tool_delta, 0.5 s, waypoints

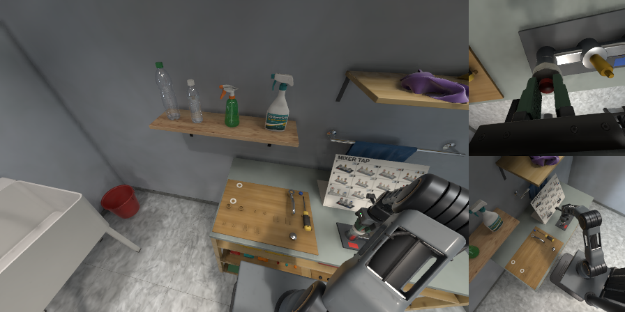R 560 689 295, 0 100 0, 98 0 -21, 21. Base. Camera 808, 0 67 74, 100 0 0

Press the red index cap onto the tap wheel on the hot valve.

R500500512500500500490 B500500500
